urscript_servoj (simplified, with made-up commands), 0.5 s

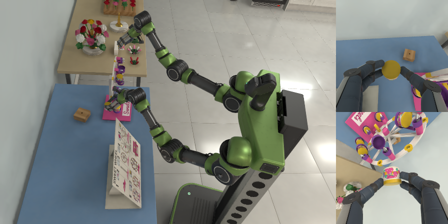R joints 21 81 53 -14 -107 -87, 810 -462 474, 60 25 -76, 21 87 44, 32, tips 0 -25 145, 12 24 147, -12 24 147. L joints -32 48 77 3 -69 113, 772 -132 281, 72 18 -67, 18 -98 -7, 31, tips 0 24 145, 12 -24 146, -12 -25 146. Torso joints 470. Base. Camera 314 946 1495, 7 -68 -73, -96 -23 13
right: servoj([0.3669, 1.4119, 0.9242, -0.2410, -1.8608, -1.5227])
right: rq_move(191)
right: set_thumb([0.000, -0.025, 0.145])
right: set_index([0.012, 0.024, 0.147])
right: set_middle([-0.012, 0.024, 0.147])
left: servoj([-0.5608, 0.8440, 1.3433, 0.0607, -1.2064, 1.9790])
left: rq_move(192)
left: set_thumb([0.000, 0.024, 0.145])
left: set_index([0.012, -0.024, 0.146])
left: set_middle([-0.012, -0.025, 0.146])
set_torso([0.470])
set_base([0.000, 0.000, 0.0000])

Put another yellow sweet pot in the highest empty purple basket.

right: servoj([0.3741, 1.0612, 1.5062, -0.3200, -1.6477, -1.9200])
right: rq_move(221)
right: set_thumb([0.000, -0.016, 0.143])
right: set_index([0.012, 0.017, 0.145])
right: set_middle([-0.012, 0.017, 0.145])
left: rq_move(223)
left: set_thumb([0.000, 0.012, 0.141])
left: set_index([0.012, -0.014, 0.143])
left: set_middle([-0.012, -0.013, 0.143])
set_base([0.000, 0.000, -0.0003])
